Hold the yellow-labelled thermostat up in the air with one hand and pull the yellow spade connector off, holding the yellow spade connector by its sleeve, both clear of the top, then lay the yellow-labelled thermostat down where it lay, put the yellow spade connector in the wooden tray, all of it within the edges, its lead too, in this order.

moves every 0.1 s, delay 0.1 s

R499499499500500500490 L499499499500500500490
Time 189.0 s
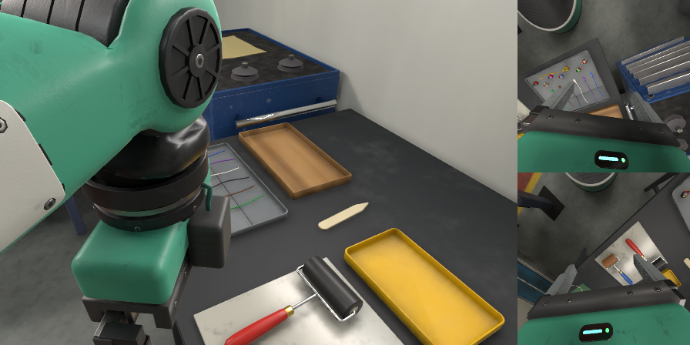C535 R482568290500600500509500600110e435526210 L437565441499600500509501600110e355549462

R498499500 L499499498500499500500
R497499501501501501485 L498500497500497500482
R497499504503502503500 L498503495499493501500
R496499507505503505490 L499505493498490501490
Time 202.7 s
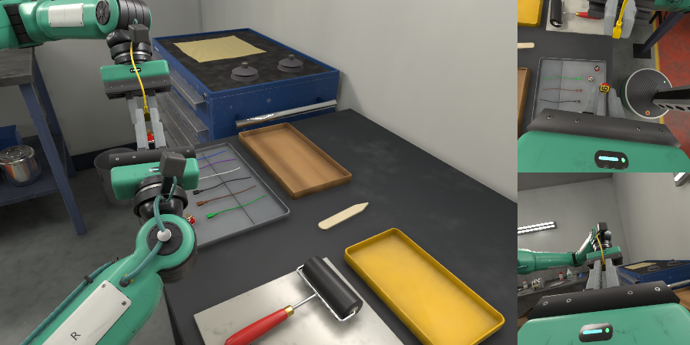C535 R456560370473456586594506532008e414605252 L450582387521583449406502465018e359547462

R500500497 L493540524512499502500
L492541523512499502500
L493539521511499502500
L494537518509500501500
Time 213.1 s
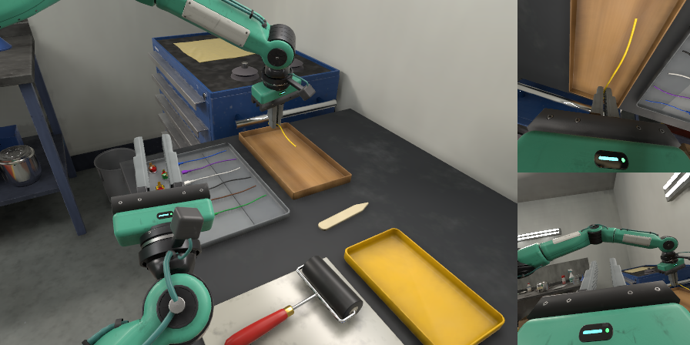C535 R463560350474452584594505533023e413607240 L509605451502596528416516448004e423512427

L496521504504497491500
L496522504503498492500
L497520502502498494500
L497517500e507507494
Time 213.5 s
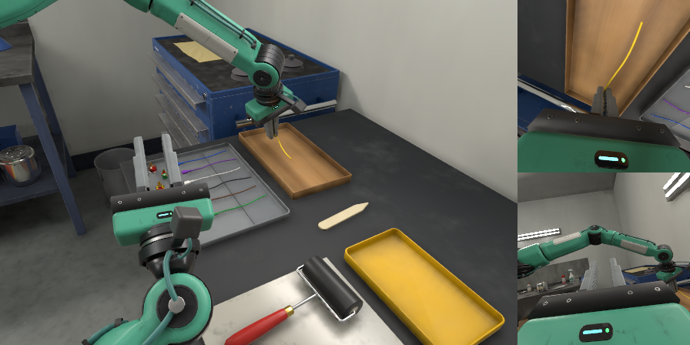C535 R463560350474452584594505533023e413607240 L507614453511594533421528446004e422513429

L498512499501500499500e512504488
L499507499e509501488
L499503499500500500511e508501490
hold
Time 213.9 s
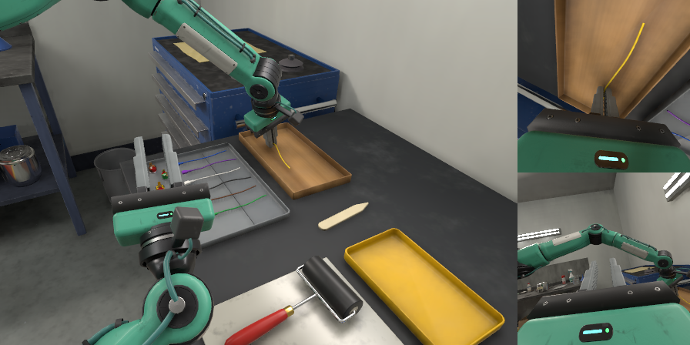C535 R463560350474452584594505533023e413607240 L507620453512593534422530446004e424513426

hold
hold
hold
hold
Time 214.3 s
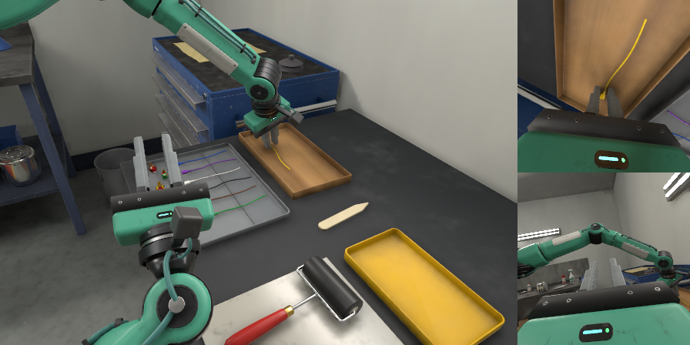C535 R463560350474452584594505533023e413607240 L507620453512593534422530446015e425513425

hold
hold
hold
L499498499
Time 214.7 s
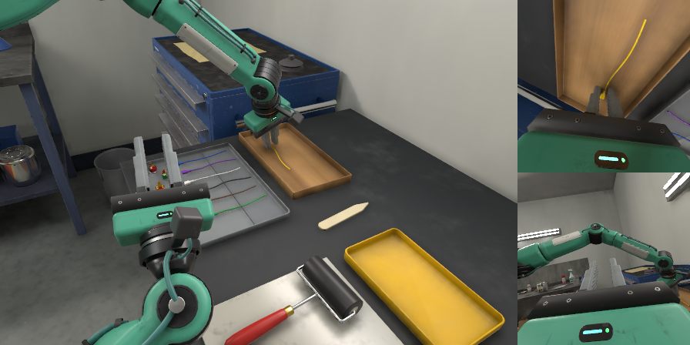C535 R463560350474452584594505533023e413607240 L507620453512593534422530446015e425513425

hold
hold
hold
hold
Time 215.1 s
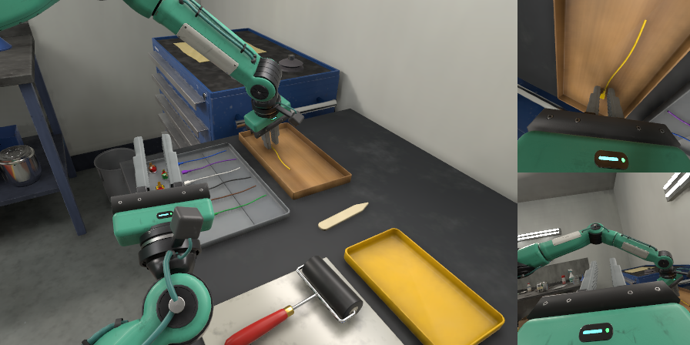C535 R463560350474452584594505533023e413607240 L507620453512593534422530446015e425513425

L498494499
L498488499
L497480499
L494472498501500500510
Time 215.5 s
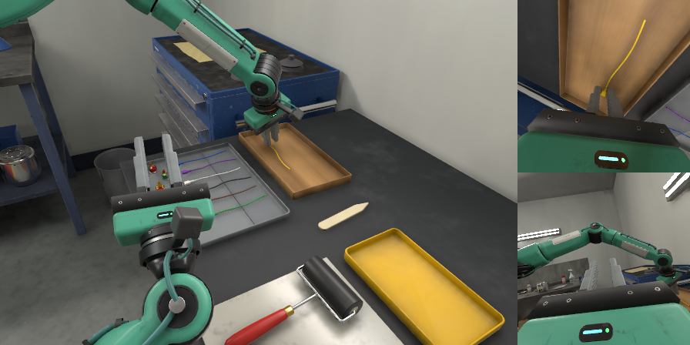C535 R463560350474452584594505533023e413607240 L507617453512593534422530446015e425512425

L490463496
L486458495
L484460495
L486465495
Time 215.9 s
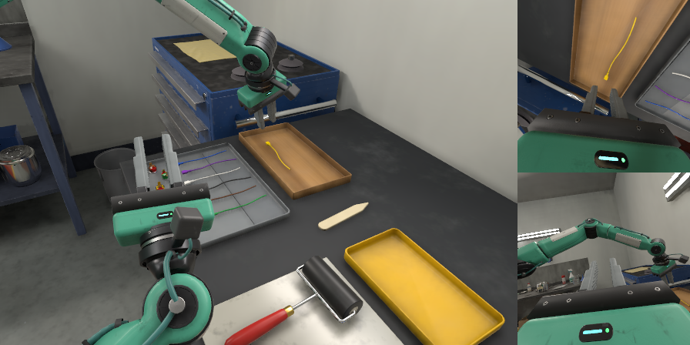C535 R463560350474452584594505533023e413607240 L503602451512593535422530446025e418501427

L490475496
L493484497
L496492499
hold
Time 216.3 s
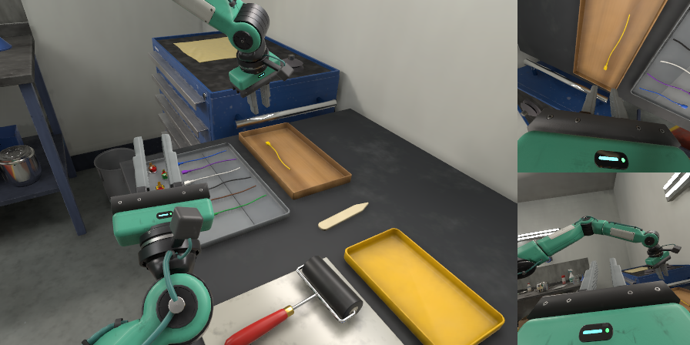C535 R463560350474452584594505533023e413607240 L499592450512593535422530446025e411494429

hold
hold
hold
hold
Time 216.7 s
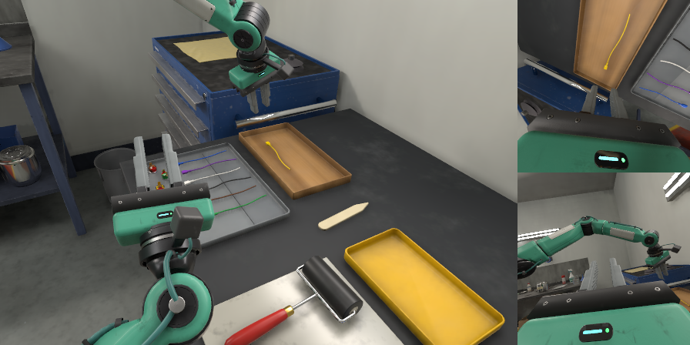C535 R463560350474452584594505533023e413607240 L499592450512593535422530446025e411494429

hold
hold
hold
hold
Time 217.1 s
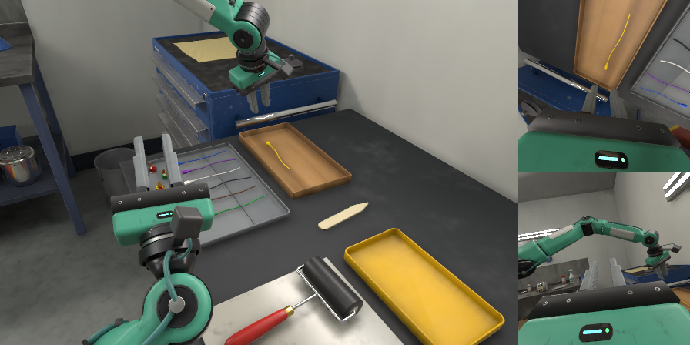C535 R463560350474452584594505533023e413607240 L499592450512593535422530446025e411494429

done
